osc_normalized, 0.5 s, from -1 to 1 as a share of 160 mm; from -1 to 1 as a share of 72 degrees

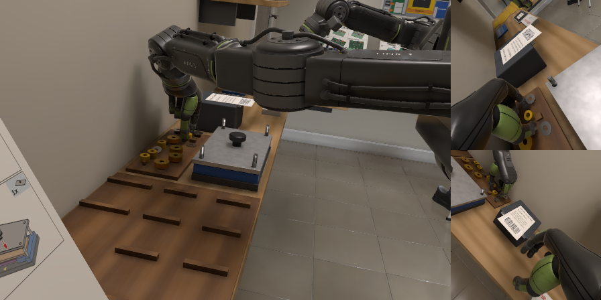R 384 -365 112, 0 0 -100, 97 26 0, 43, tips 15 18 125, 24 75 126, 6 76 125, -10 40 66, -22 39 60. L 560 -139 25, 0 0 -100, 1 100 0, 14, tips 15 -26 124, 15 -67 125, 6 -43 74, -10 -41 66, -22 -39 60. Base. Camera 330 717 327, 15 -92 -35, -98 -20 10

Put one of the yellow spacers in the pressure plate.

[0.000, 0.000, 0.000, 0.000, 0.000, 0.000, 0.11, 0.000, 0.000, 0.000, 0.000, 0.000, 0.000, 0.000, 0.000, 0.000, 0.000, 0.000, 0.000, 0.000, 0.000, 0.000, 0.002, -0.004, -0.001, 0.000, 0.000, 0.000, 0.87, -0.001, -0.033, 0.000, 0.001, 0.027, 0.000, 0.000, 0.000, 0.000, 0.000, 0.000, 0.000, 0.000, 0.000, 0.000, 0.000, 0.000, 0.000]
